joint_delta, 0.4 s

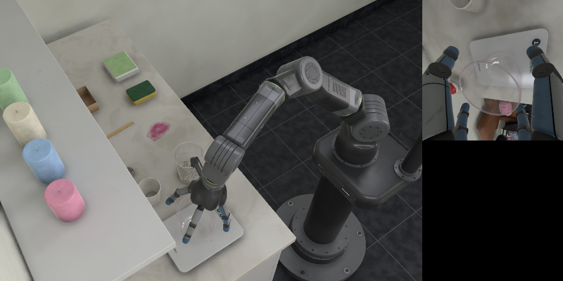R joints -142 -49 -107 67 124 -78 79, 660 -17 129, 31 -5 -95, -55 80 -22, 150, tips 0 -85 147, 86 0 147, 0 86 147, -86 0 147. Camera 901 442 1193, -31 -49 -81, -83 56 -2

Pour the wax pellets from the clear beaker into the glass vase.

R498501501494501495498500t500500500i500500500m500500500r500500500
